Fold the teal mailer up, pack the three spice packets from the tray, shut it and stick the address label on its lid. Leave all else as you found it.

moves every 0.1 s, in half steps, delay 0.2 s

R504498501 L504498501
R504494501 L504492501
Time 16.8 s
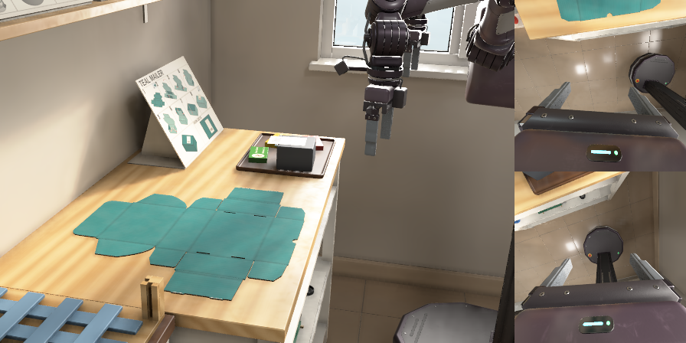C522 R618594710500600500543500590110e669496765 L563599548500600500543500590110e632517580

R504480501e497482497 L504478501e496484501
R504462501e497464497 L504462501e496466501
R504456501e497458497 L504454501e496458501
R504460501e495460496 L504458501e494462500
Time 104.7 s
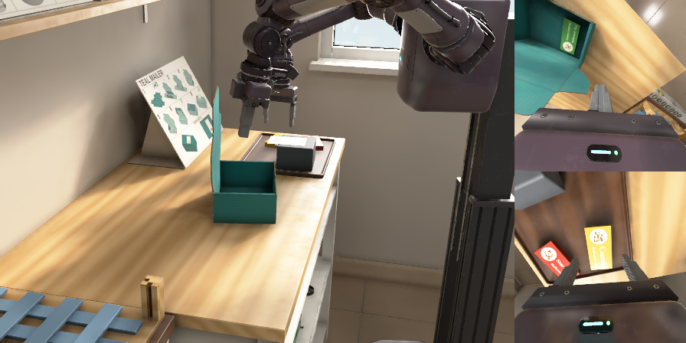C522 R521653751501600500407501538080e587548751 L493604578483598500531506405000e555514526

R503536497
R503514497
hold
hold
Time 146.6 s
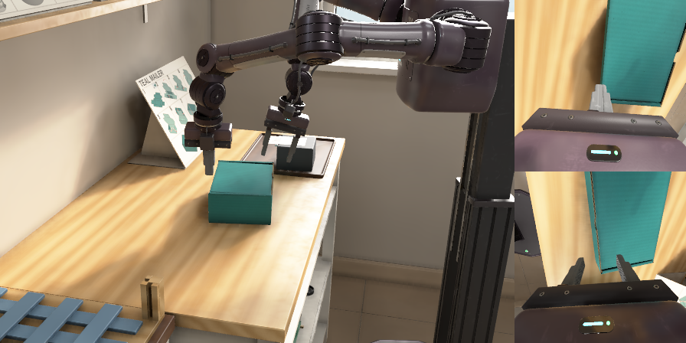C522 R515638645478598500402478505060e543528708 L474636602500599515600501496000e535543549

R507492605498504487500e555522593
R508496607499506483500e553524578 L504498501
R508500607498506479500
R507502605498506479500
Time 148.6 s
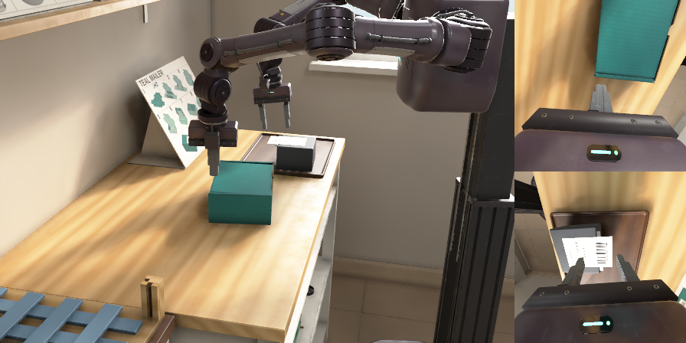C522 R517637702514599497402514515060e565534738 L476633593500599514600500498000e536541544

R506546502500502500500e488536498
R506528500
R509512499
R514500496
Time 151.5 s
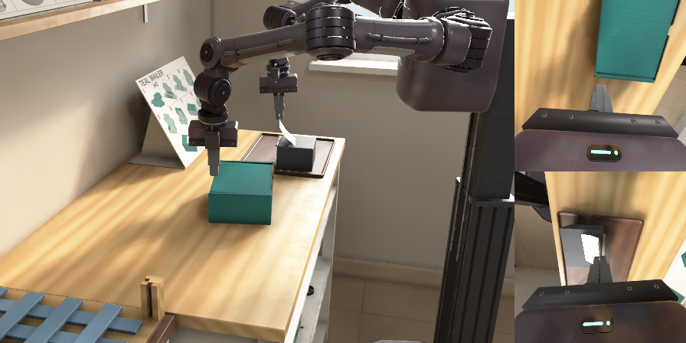C522 R519626697500600501400500496000e572532743 L477633593500599514600500498000e536541543

R485474453508448534500
R486480452513444525500
R486484452520442515500
R485490449526444510500e445468455
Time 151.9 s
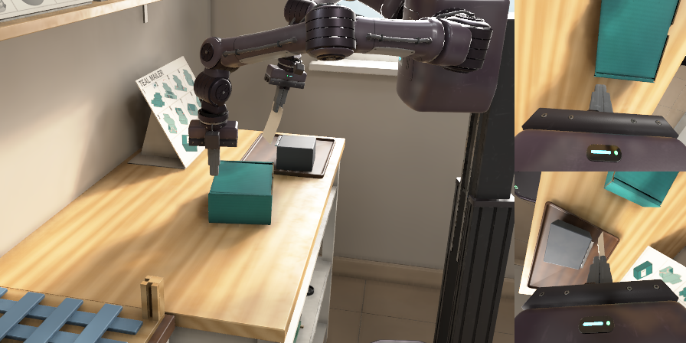C522 R516619687473596502413477456000e574531743 L477633593500599514600500498000e536541544

R485494447526444510500e446468452
R485496447526442510500e452476453
R486498450524442510500e456482453
R486498452524444510500
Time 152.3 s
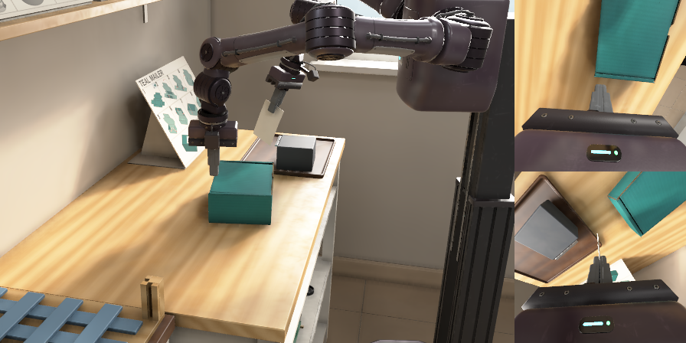C522 R512617676463593506444483419000e563524733 L476633592500599514600500498000e536541544

R486498450526444510500
R485498449526442510500
R485498449526442510500
R485500449528444511500
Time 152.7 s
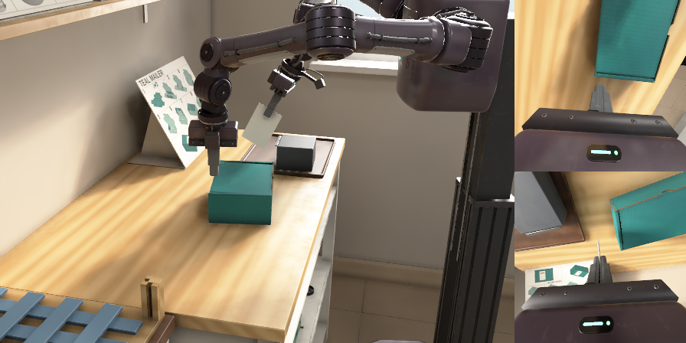C522 R508617665454588506486499401000e554521723 L477633593500599514600500498000e536541544

R485504449531446510500e467488439
R485506449534450511500e465486424
R483506447538452512500
R485508447541454511500
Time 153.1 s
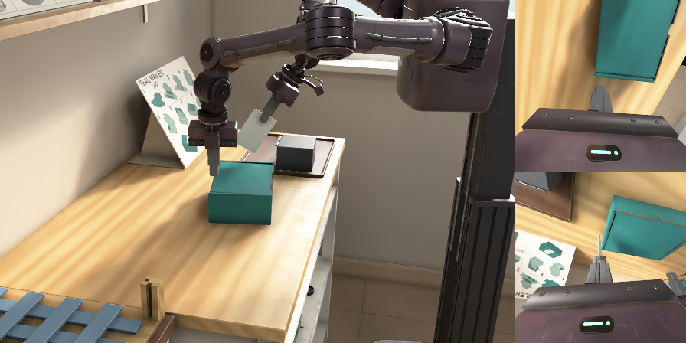C522 R504618653445584504528523407000e547518709 L476633592500599514600500498000e536541544

R485508447541454511500
R485510449540452513500
R485510449540452513500
R485510449540454513500
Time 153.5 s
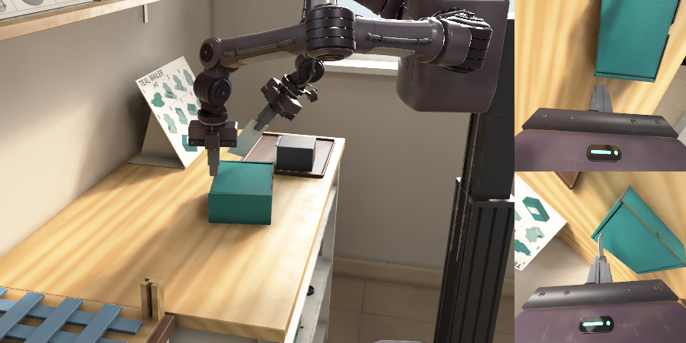C522 R500620641436576507554552434000e541518689 L476633592500599514600500498000e536541544

R485510449540454513500
R485510449541452511500
R487508454539456510500e496520453
R494504473523474507500e493522483
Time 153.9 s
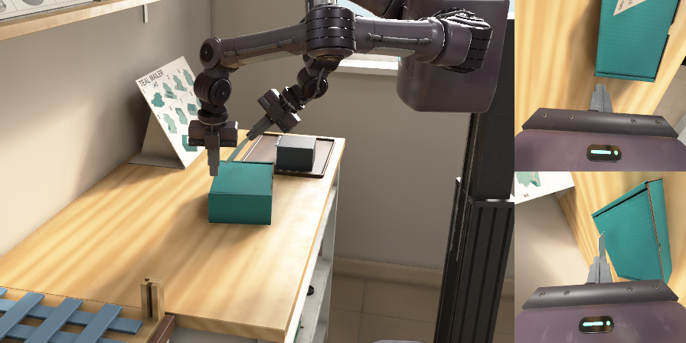C522 R496623629427568505565572477000e541519672 L476633592500599514600500498000e536541544

R500500494
hold
hold
hold
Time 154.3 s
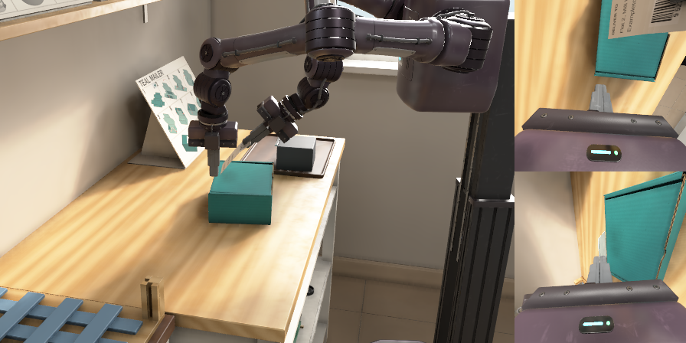C522 R494624624423564503564577498000e540522670 L476633592500599514600500498000e536541544

hold
hold
R505498504
hold
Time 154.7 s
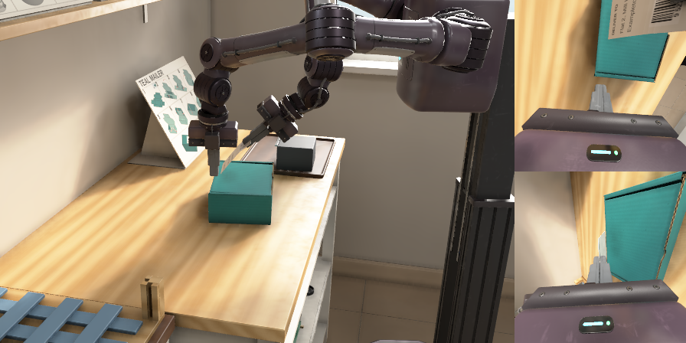C522 R494624624423564502564577498000e540522670 L477633592500599514600500498000e536541544

hold
hold
R508524500e491528495 L509504537496500501500
R513550500500504500500e480562496 L515512572491502503500
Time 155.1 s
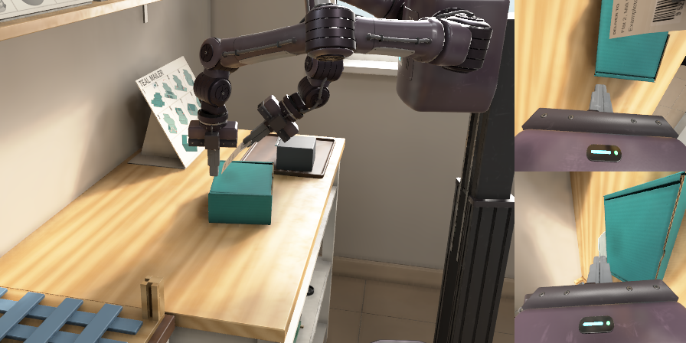C522 R494624624423564502564577498000e540522670 L476633592500599514600500498000e536541543

R520560502e482568490 L517514585489502503500
R526556504e487560494 L515514584489502503500
R527548500e488562498 L516514583488502505500
R525538500e492550500 L518516577489502503500
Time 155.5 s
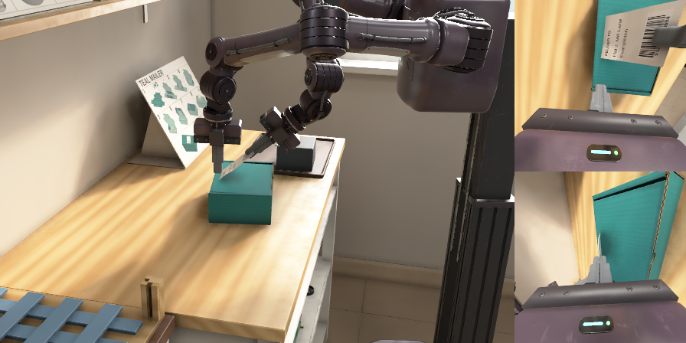C522 R497635624424565504564576497000e536535668 L479636607499600508600501496000e533542558

R517520499 L517534566493500502500
L513550552497500503500
L509542526
R503500499500500500514 L505524506500500500500
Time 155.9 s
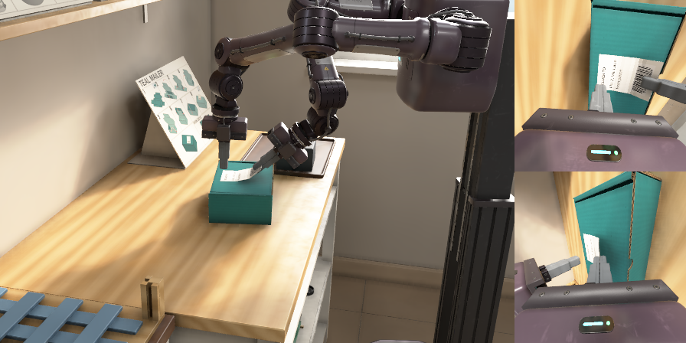C522 R501642624423564504564577497000e535541668 L482642623497600501600503496000e533548573

L503508499
hold
hold
R504498501
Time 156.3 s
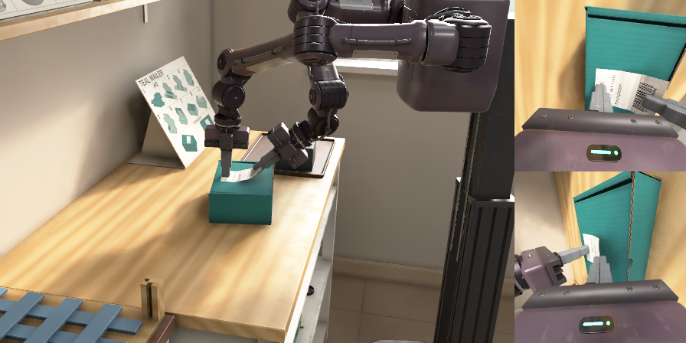C522 R501642624423564504564577497008e536541668 L482647625497600500600503496000e533550575

hold
hold
hold
hold
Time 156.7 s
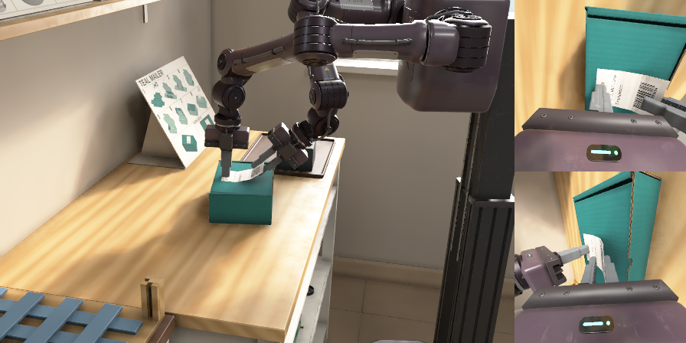C522 R501642624424564504564577497014e536541668 L482647625497600500600503496000e533550575

hold
hold
hold
R521482500500500492500
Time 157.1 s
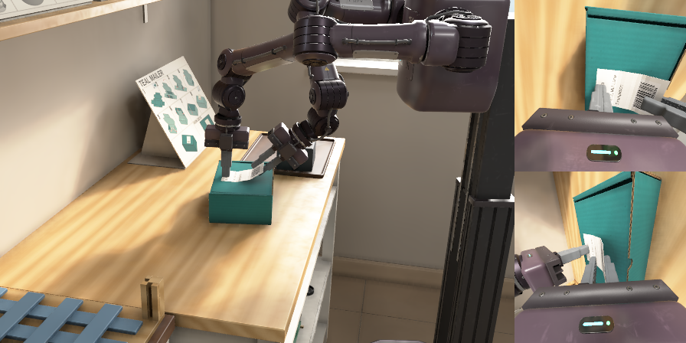C522 R501642624424564504564577497014e536541668 L482647625497600500600503496000e533550575

R541466504499500483500
R539460523498500487500
R530460543 L503500499500500500540
R524462558 L503488499
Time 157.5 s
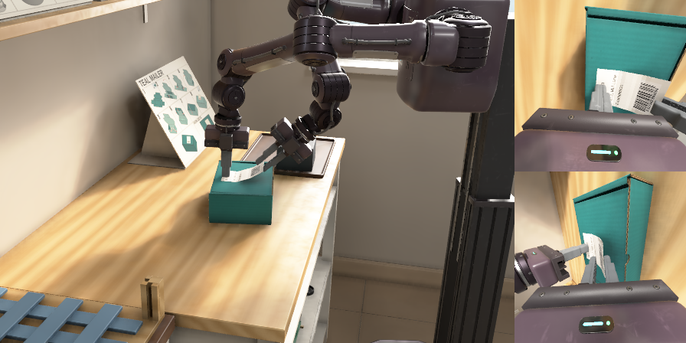C522 R506637625429570503570571497014e536536673 L482647625497600500600503496000e533550575

R519466565 L506474500
R516470568 L521480500
R514472569502500501540 L539496497
R507474571502500501540 L547504496
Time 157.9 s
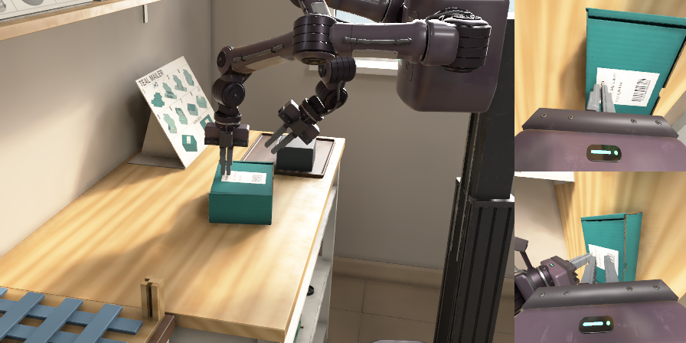C522 R510630636429571503571571497014e537530682 L482644625497600500600503496010e533548574

R500476573500500500540 L544508495
R494480573500500500540e543494616 L528518496
R488484572500500500528e557516633 L511524499
R485484573e574532639 L502514501
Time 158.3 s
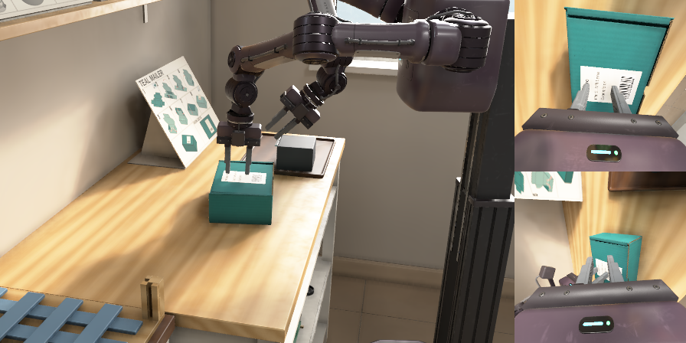C522 R511624654429571503571571497039e545523708 L491645624497600500600503495040e532548567

R487484569e584542627 L504504501
R493490542e556530574 L517494499
L530488499
R502498494 L521500494
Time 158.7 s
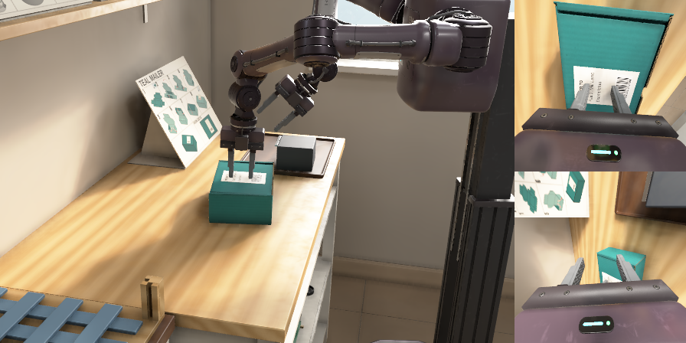C522 R508621670429571503571571496060e560530733 L493647624497600500600503496040e532549567

L511516493
hold
L504504499
L518494497
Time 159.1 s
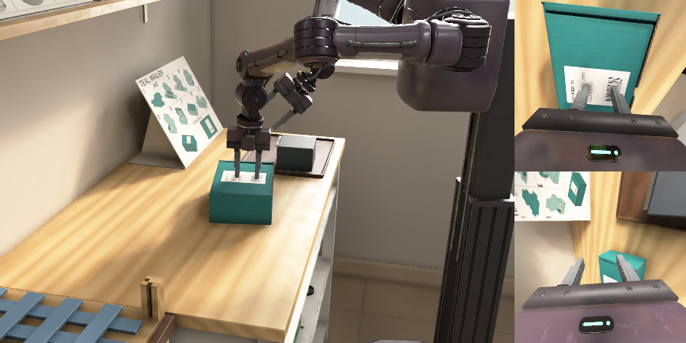C522 R508620670429571503571571497060e560530733 L496647624497600501600503496040e532549565

L532488498
L524498497
L509516497
L503516497
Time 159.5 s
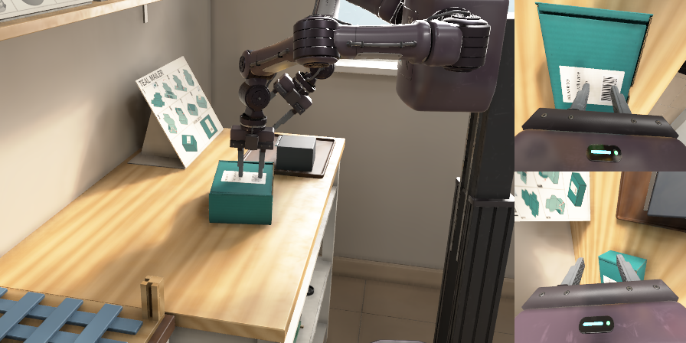C522 R508621670429571503571571497060e560530733 L500646624497600500600503495040e532548563

hold
hold
hold
R501498498
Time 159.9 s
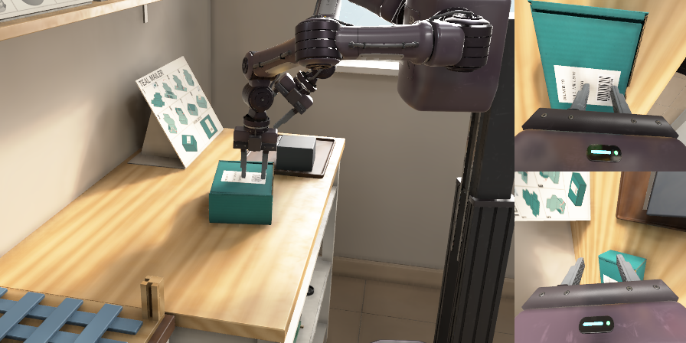C522 R508620670429571503571571497060e560530733 L500647624497600500600503496040e532549563

hold
L502492494500500500540e498488499
L500458487502500501540
L495432469506500500540
L495438444509500499540
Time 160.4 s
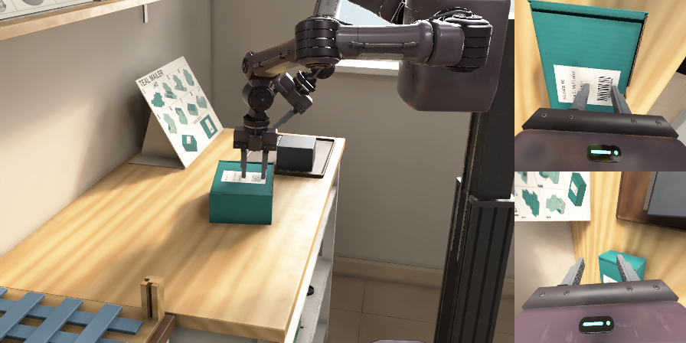C522 R508621670429571503571571497060e560530733 L500646624497600500600503495040e533546561

L493450429511500497540
L492456424513502498532
L490456426513502498500
L488458425512500495500
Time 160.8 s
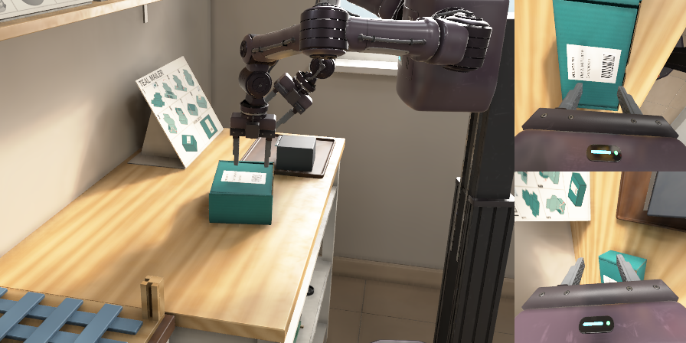C522 R508620670429571503571571497060e560530733 L498634613498600506600503496073e535541548

L489458427512500495500e532484437
L491456428513500498500e535484442
L495466444511500499500e528490458
L498486472
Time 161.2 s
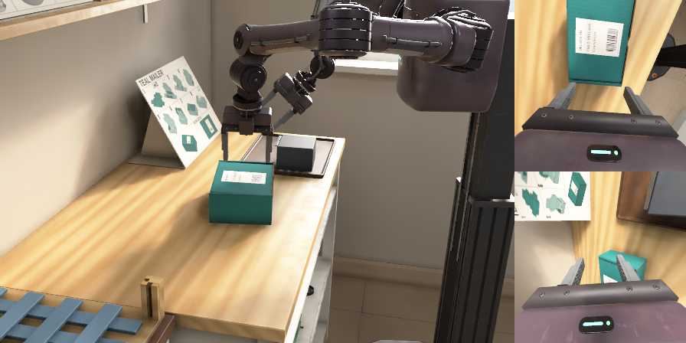C522 R508620670429571503571571497060e560530733 L495623595500598518600501495090e545537527

hold
L501500503
hold
hold
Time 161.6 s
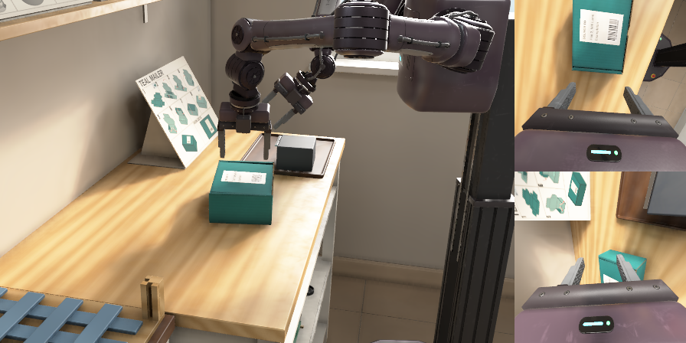C522 R508620670429571503571571497060e560530733 L494620589500598521600501495090e547536524

hold
R506498495
hold
hold
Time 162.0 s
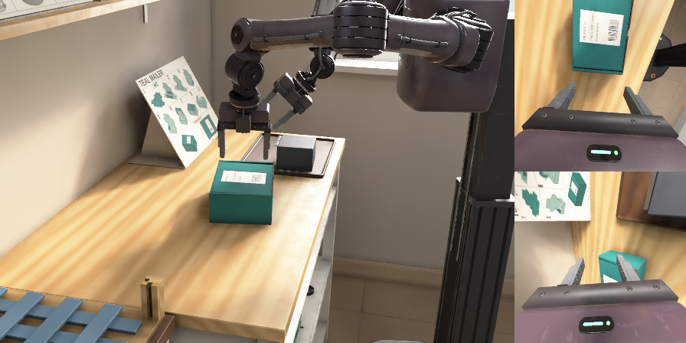C522 R508620670429571503571571497060e560530733 L494620589500598521600501495090e547536524

hold
hold
hold
hold
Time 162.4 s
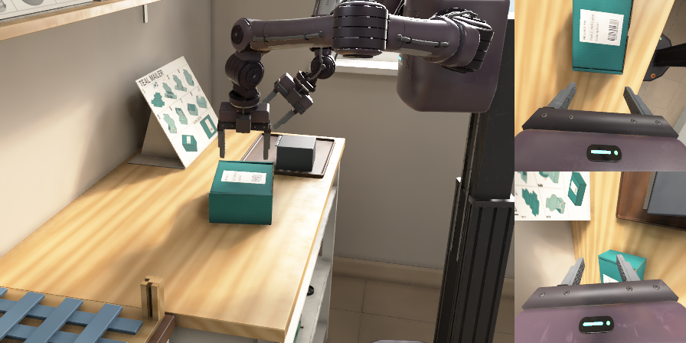C522 R508620670429571503571571497060e560530733 L494620589500598521600500495090e547536524

hold
hold
hold
hold
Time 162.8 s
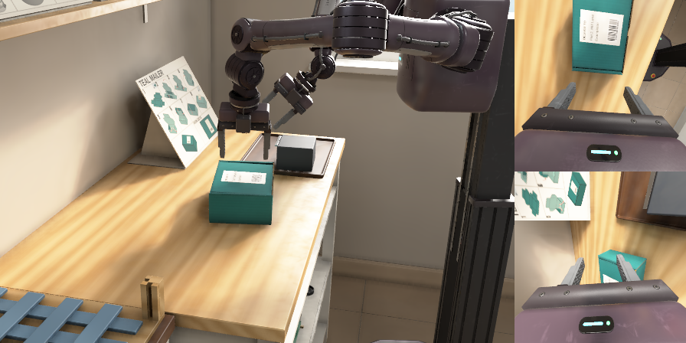C522 R508620670429571503571571497060e560530733 L494620589500598521600501495090e547536524

hold
hold
hold
hold
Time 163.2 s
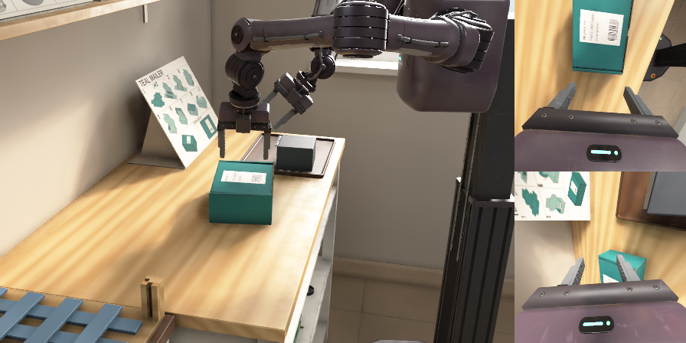C522 R508620670429571503571571497060e560530733 L494620589500598521600501495090e547536524

done
